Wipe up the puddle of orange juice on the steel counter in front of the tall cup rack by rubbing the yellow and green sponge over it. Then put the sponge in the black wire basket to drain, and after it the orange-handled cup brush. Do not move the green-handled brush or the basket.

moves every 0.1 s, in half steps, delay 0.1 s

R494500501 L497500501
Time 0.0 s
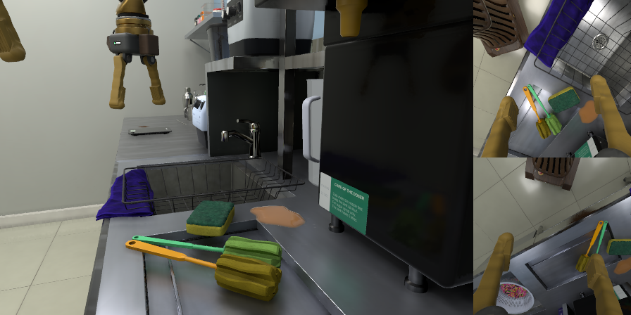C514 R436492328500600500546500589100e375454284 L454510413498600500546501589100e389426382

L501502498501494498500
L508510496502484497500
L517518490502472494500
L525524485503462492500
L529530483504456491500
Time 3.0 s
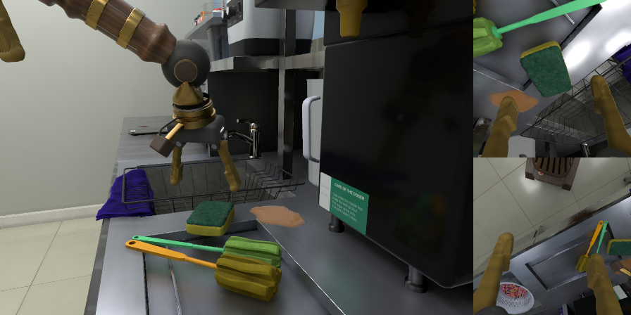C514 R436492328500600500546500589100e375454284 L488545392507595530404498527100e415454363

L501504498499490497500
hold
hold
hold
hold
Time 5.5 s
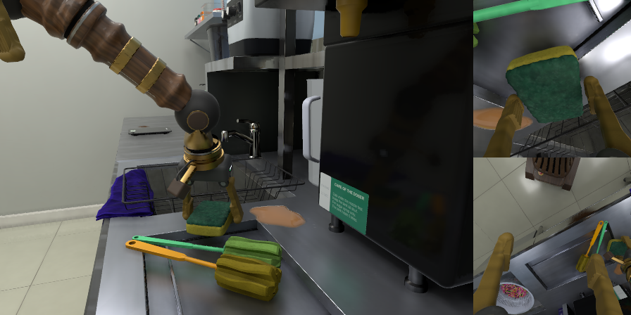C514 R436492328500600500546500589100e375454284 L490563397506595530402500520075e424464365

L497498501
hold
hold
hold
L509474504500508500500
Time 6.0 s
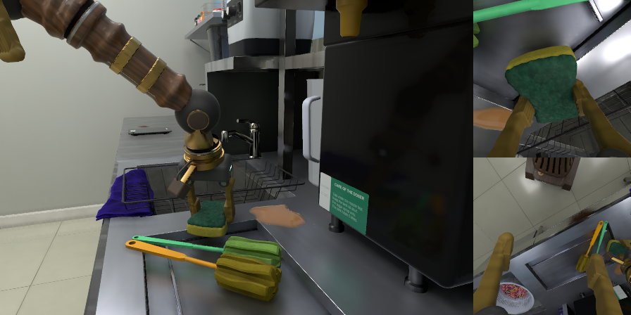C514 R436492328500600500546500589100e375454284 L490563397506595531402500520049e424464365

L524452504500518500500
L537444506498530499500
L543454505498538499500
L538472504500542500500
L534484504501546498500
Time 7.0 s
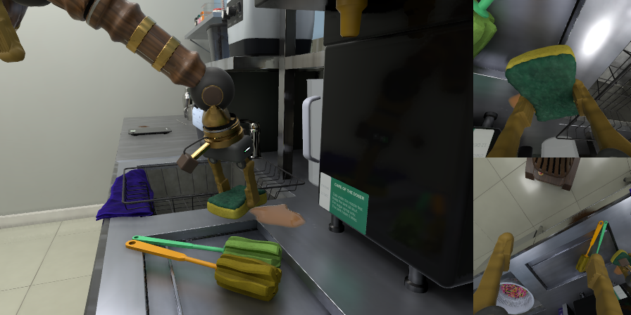C514 R436492328500600500546500589100e375454284 L504554397520595524422500563049e427459375

L538496504501548498500
L532498503500548500500
L529500503498548499500
L535506505498548499500
L544514506498546499500
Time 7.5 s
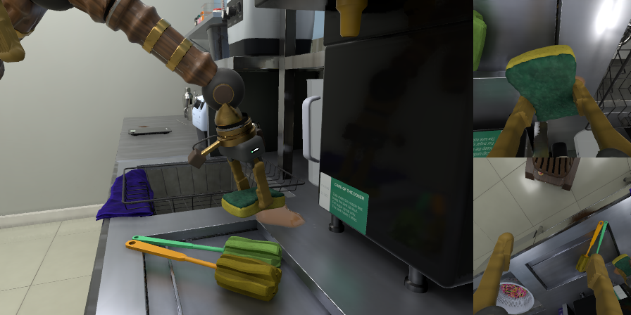C514 R436492328500600500546500589100e375454284 L511555398526595516447500585049e431458383

L549524507501540498500
L544532506500534500500
L528526505
hold
L503504502499504497500
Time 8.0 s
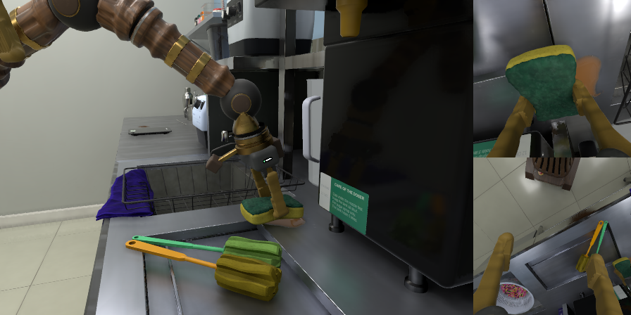C514 R436492328500600500546500589100e375454284 L520560399529595510468500595049e436465392

hold
hold
hold
L494510501
L492522504
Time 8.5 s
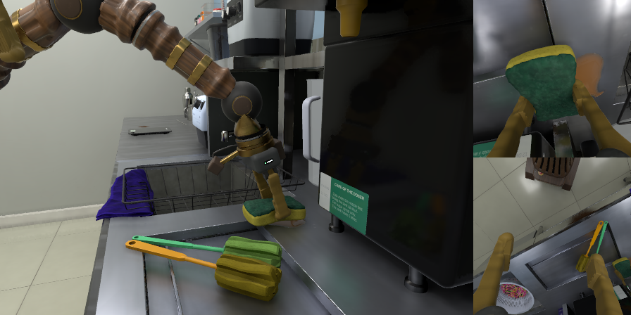C514 R436492328500600500546500589100e375454284 L521560399530595510469500595049e437465393

L485524521
L479514544
L475504561
L479502570
L495502564
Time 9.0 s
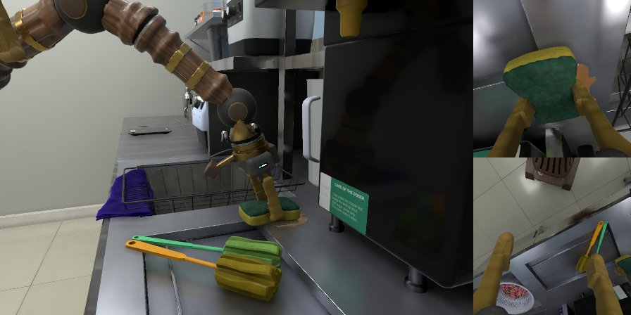C514 R436492328500600500546500589100e375454284 L518563404530595509469500595049e437465395

L513500552
L531500540
L540500530
L545500523
L543500512
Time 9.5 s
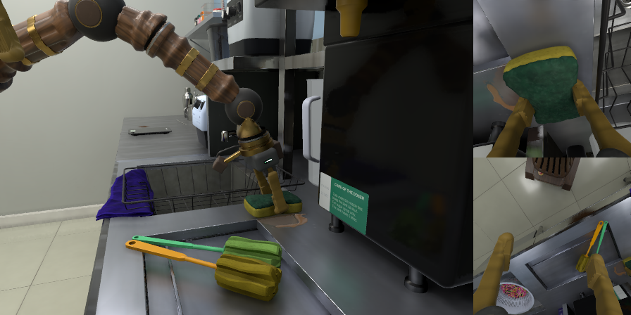C514 R436492328500600500546500589100e375454284 L523563412530595509469500595049e439468402

L529500486
L513498453
L499498424
L490500408
L486500415
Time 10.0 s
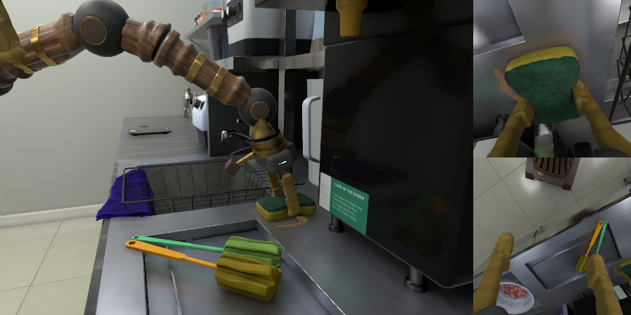C514 R436492328500600500546500589100e375454284 L528563406530595510469500595049e442474400

L482500427
L473500450
L466500472
L460498502
L460498531
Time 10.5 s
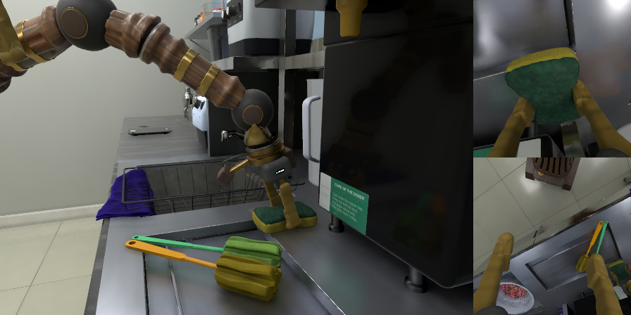C514 R436492328500600500546500589100e375454284 L525563395530595510469500595049e439472391

L461500553
L465500566
L469500571
L476500571
L495500564
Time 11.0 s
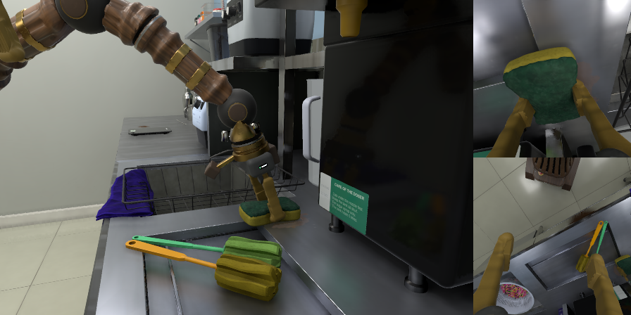C514 R436492328500600500546500589100e375454284 L518563404530595509469500595049e438465396

L514498553
L532498541
L542498531
L546498522
L543500512
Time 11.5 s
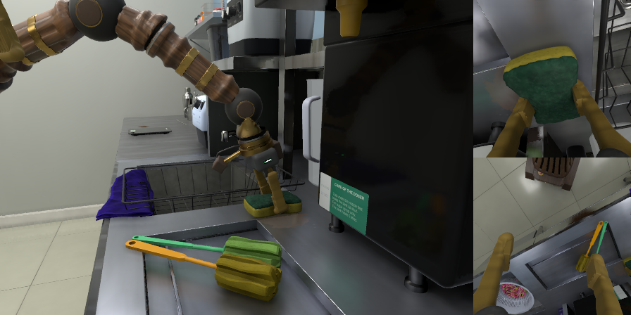C514 R436492328500600500546500589100e375454284 L524563413529595509469500595049e440469403

L530500484500500500500
L514498454
L500498425
L492498409
L488498412
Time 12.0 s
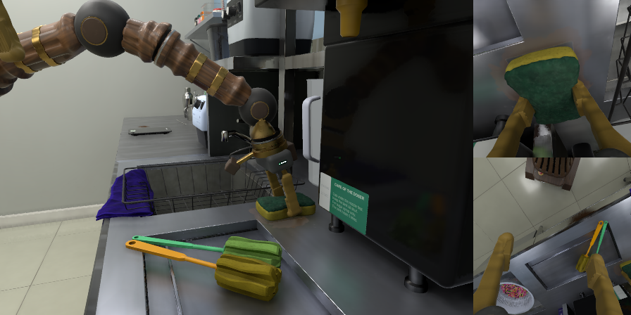C514 R436492328500600500546500589100e375454284 L528563407529595510469500595049e442474401

L483500423
L474500446
L466500472
L459498503
L460500526
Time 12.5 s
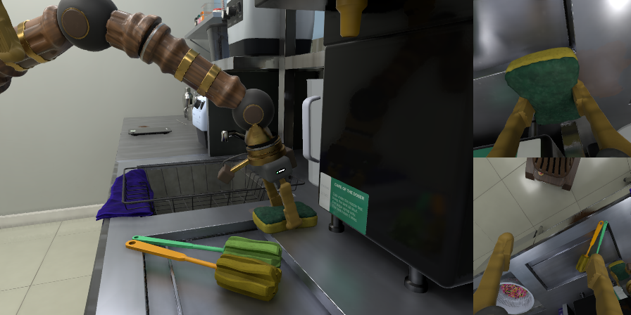C514 R436492328500600500546500589100e375454284 L525563395529595510469500595049e440472392

L469500532
hold
hold
hold
hold
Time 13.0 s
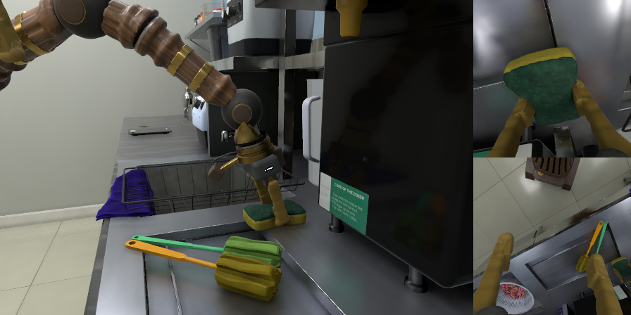C514 R436492328500600500546500589100e375454284 L521563398530595509469500595049e438467393

L491470506
L485442511
L474412528
L459402549
L446422579
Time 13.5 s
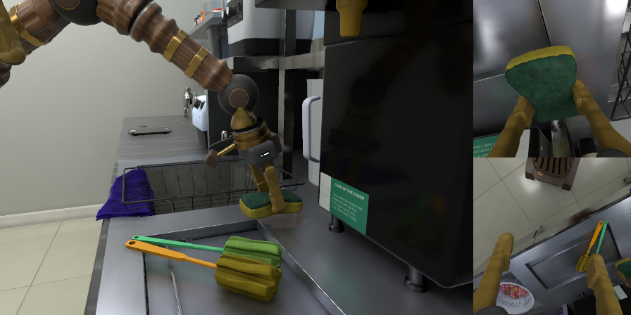C514 R436492328500600500546500589100e375454284 L518555400529595509469500595049e436462394

L436450604
L430476619
L427490624
L426496626
L426498626
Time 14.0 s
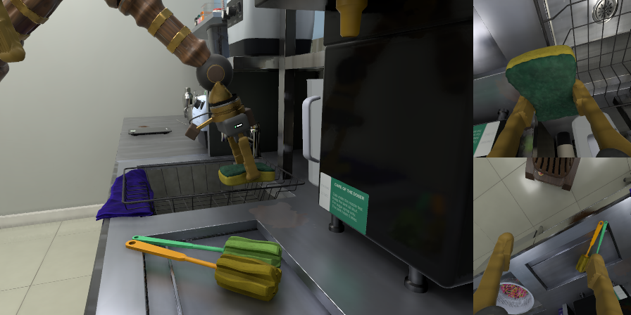C514 R436492328500600500546500589100e375454284 L507547421530595509469501595049e428448407

L425498628
L425500628
L428512626
L432530621
L443560604
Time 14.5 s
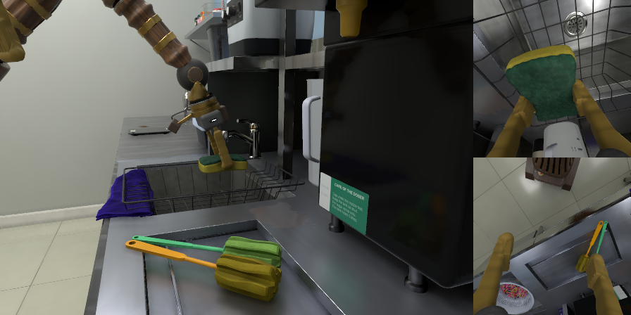C514 R436492328500600500546500589100e375454284 L493548445530595509470501595049e421442425

L455588583
L470606557
L481610538
L490590522
L492564512501500498500
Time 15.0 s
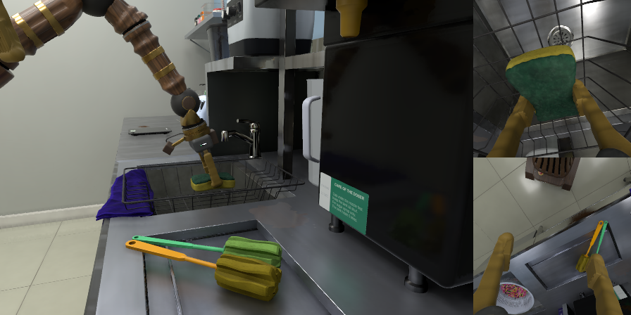C514 R436492328500600500546500589100e375454284 L487566458529595509469500595049e423451440

L494536505
hold
hold
hold
hold
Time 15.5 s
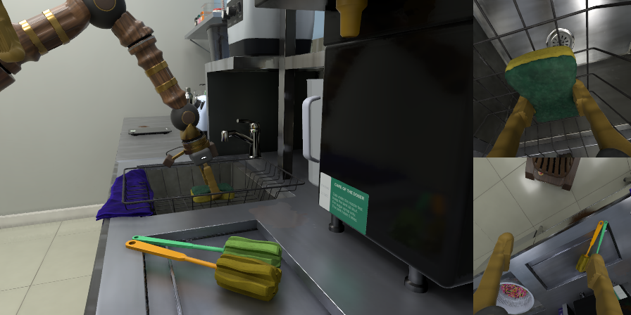C514 R436492328500600500546500589100e375454284 L486573459530595509469500595049e426457442

L497498501500500500532
hold
hold
L498496503
hold
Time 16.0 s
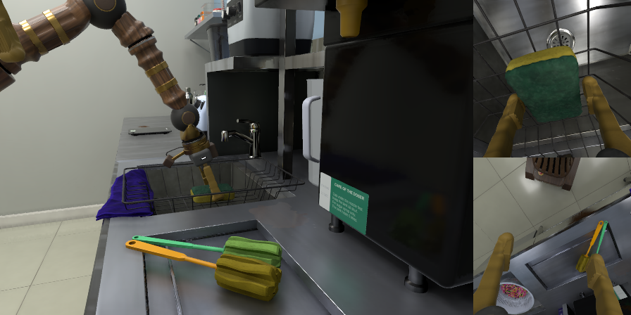C514 R436492328500600500546500589100e375454284 L486573459529595509469500595081e426457442

hold
hold
hold
L497464498
L497430491
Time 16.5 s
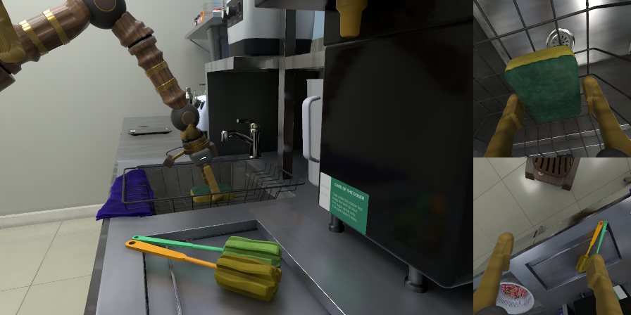C514 R436492328500600500546500589100e375454284 L486573459529595509470500595081e426457442

L498392479
L495374465500502500496
L494380442501506503500
L492400417501512506490
L488432390500522510500
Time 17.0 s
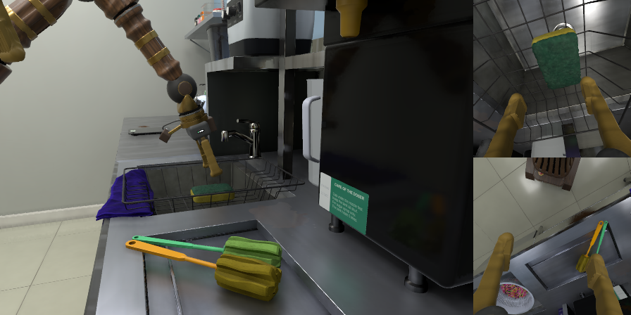C514 R436492328500600500546500589100e375454284 L486553453529595509471500596074e419444436

L487460370498532513493
L486482357499536516500
L486492350499538516492
L487498346499538516500
L485500344496538517493
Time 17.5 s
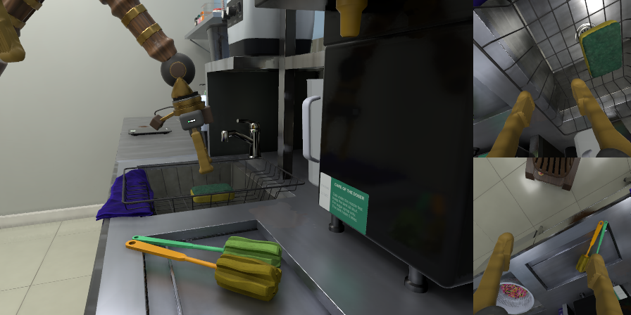C514 R436492328500600500546500589100e375454284 L484546426522597503491498600053e417437421

L485500344496538517500
L484500346499538516492
L485502344501540516500
L484504343501538516493
L485504344501540516500
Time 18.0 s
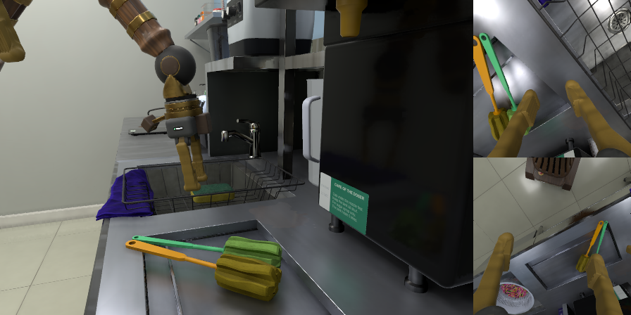C514 R436492328500600500546500589100e375454284 L482547396511599499517499598035e418437407

L486504347501538516495
L485504359503536514500
L486504379504532512500
L489502417502522508500
hold
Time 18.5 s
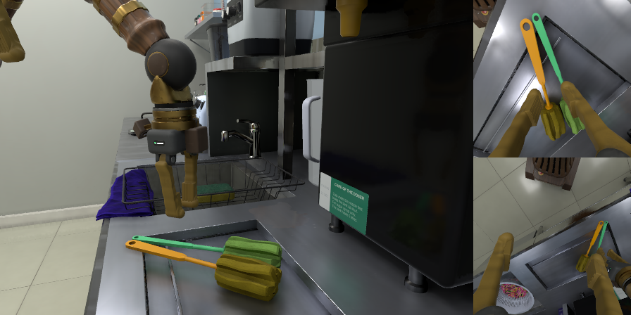C514 R436492328500600500546500589100e375454284 L480548368502600500541499591026e421442391

hold
L495498497
hold
hold
L497518501
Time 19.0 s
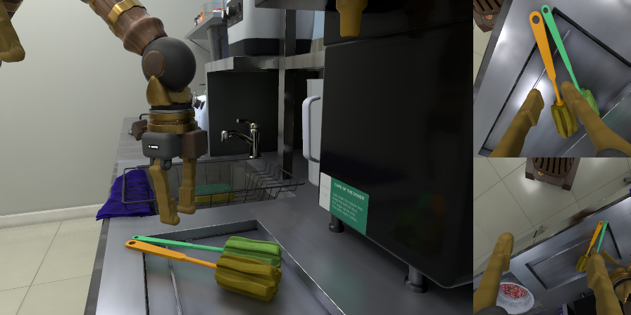C514 R436492328500600500546500589100e375454284 L479548364500600500544500590026e421443388

L497540501
L497564501
L498574499
L497572501
L497562501
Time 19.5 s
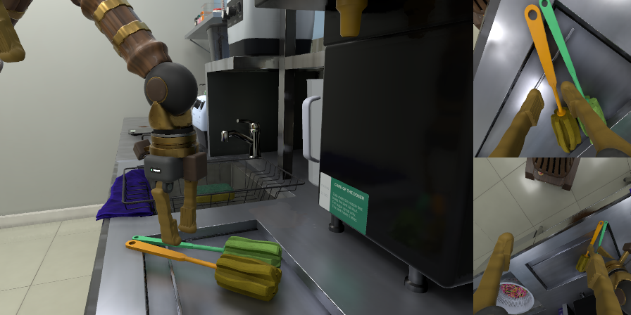C514 R436492328500600500546500589100e375454284 L479557364500600500544500590026e425448387

L496550502
L496538502
L496524502
hold
hold
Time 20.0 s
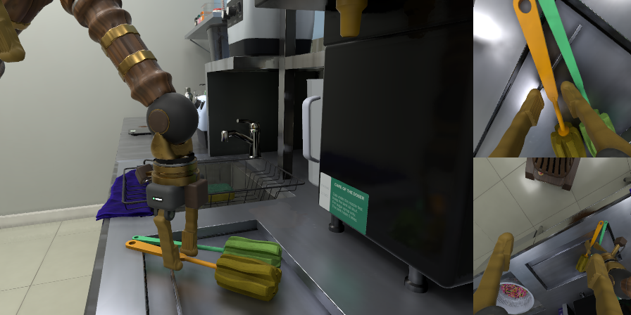C514 R436492328500600500546500589100e375454284 L479566364500600500544500590026e428454385

L497500501500500500474
hold
hold
hold
L496498502
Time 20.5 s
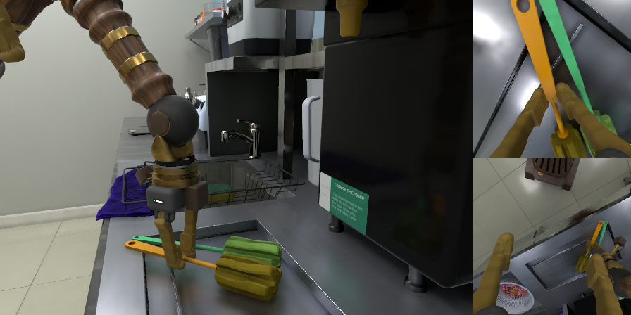C514 R436492328500600500546500589100e375454284 L479567364500600500544500590013e429454385

hold
hold
hold
L497478498
L493456495
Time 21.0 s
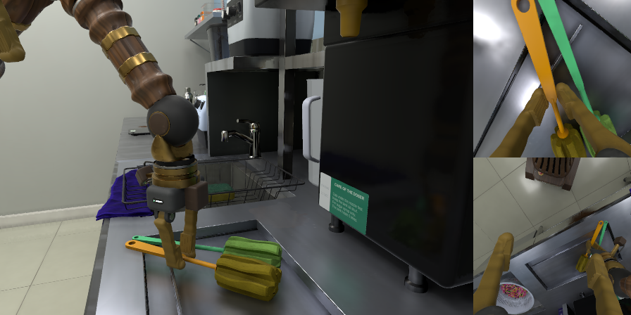C514 R436492328500600500546500589100e375454284 L479567364500600500544500590013e429454385

L494416498
L495390511
L497390539498494499500
L498410567500488500500
L499442589499476497500
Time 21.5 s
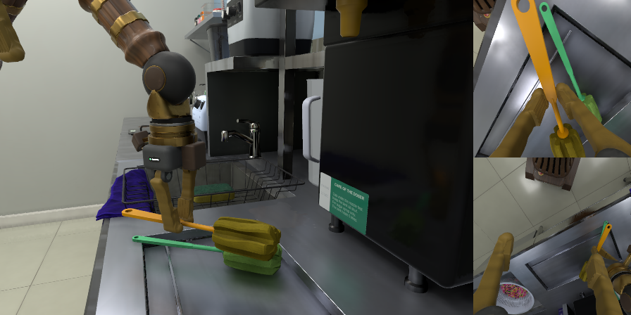C514 R436492328500600500546500589100e375454284 L479551366501600500543500590013e423445388

L502468603499464497500
L502486620501458496500
L501494636501454496500
L502498649501454496500
L501498654501454496500
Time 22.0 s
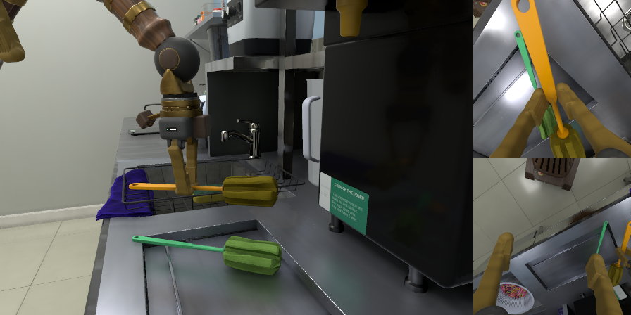C514 R436492328500600500546500589100e375454284 L480545391503600499516500599013e419438402

L500498655501454496500
L502498652502454494500
L500500641502452494500
L501504629502452494500
L500514616501458496500
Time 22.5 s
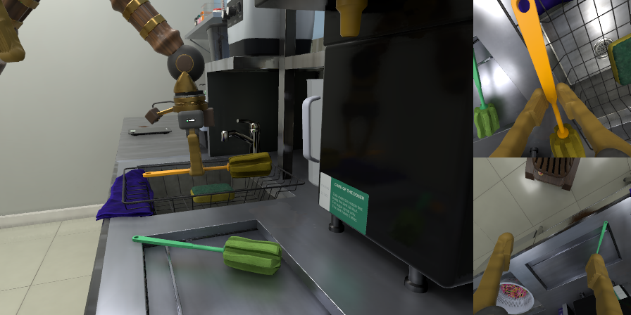C514 R436492328500600500546500589100e375454284 L481545417506600500488501599013e419438413

L500532607502466497500
L500566592
L501598573501488498500
L498620549
L497624529501498498500
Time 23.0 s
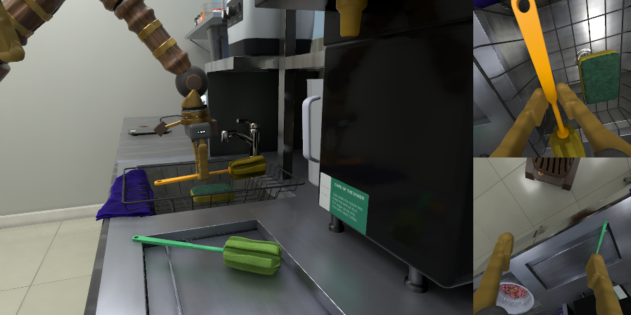C514 R436492328500600500546500589100e375454284 L482556435507600502470500595013e423443423

L495602514
L497572505
L496540502
hold
hold
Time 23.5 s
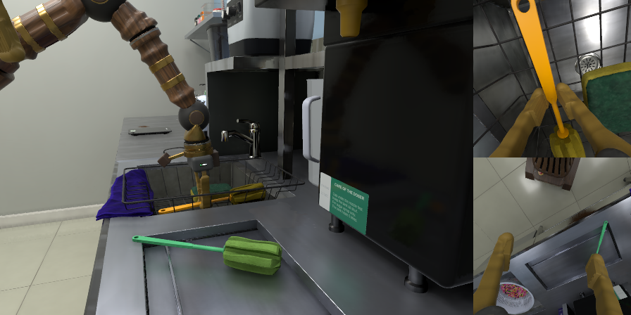C514 R436492328500600500546500589100e375454284 L482573437507600502469500595013e432456427

hold
hold
L499498502500500500521
hold
hold
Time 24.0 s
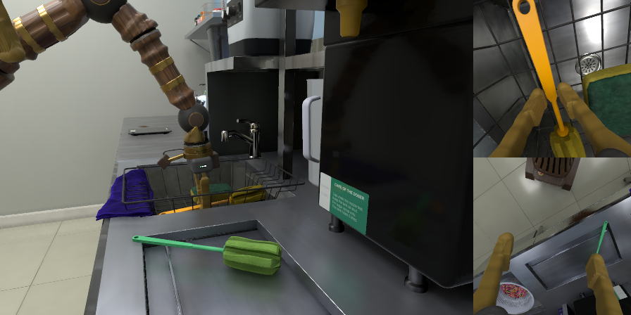C514 R436492328500600500546500589100e375454284 L482574437508600502470500595024e432456427

hold
L496492502
L496470502
L496440502
L493406500
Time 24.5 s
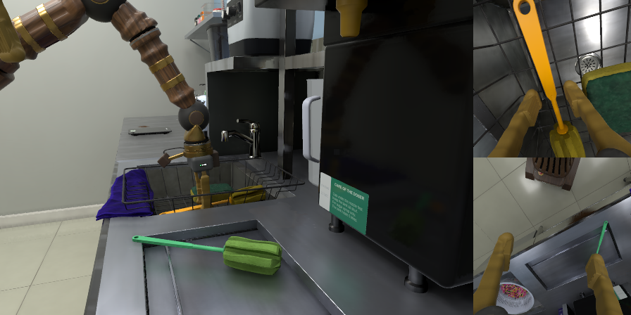C514 R436492328500600500546500589100e375454284 L482572437507600502470500595034e432456427

L488382499500500500523
L481380496
L473388494500500500540
L464398492500500500528
L458404491500500500525
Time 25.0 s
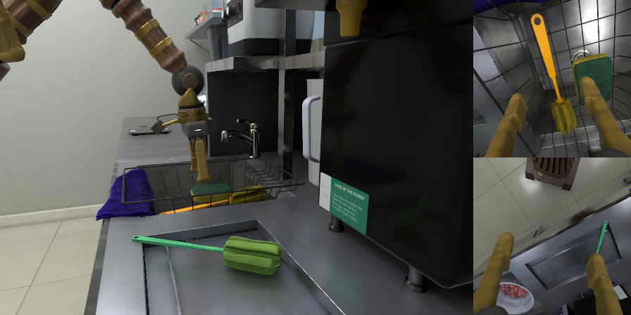C514 R436492328500600500546500589100e375454284 L479549436508600502470501595082e419440424

L458414491
L462428491
L473452494
L484472499
hold
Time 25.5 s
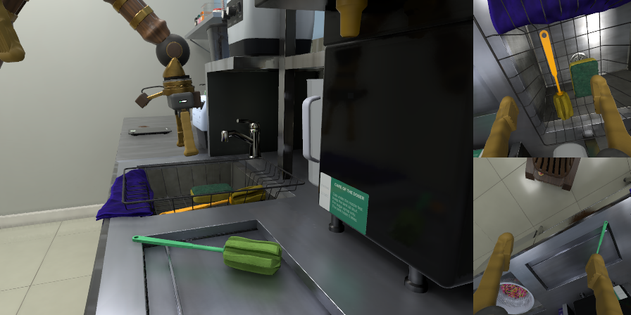C514 R436492328500600500546500589100e375454284 L473537434508600502470501595100e410432422

hold
hold
L497498501
hold
hold
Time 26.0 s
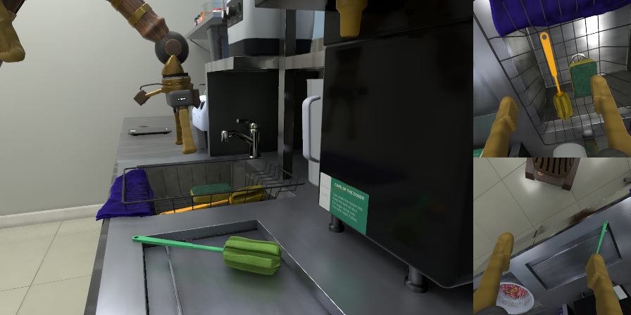C514 R436492328500600500546500589100e375454284 L472536434508600502470501595100e409431421

hold
hold
hold
hold
hold
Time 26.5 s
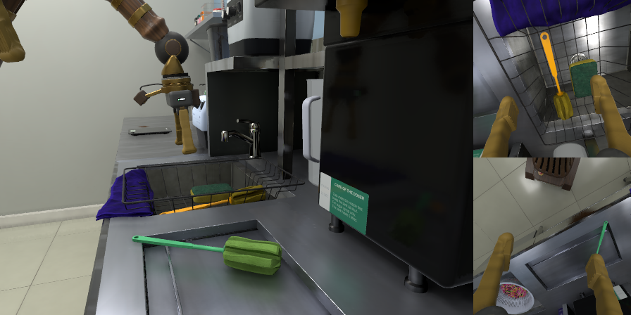C514 R436492328500600500546500589100e375454284 L472536434508600502470501595100e409431421

hold
hold
hold
hold
hold
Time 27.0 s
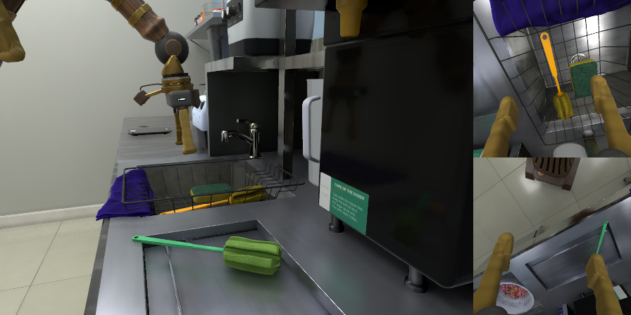C514 R436492328500600500546500589100e375454284 L472536434508600502470501595100e409431421

done
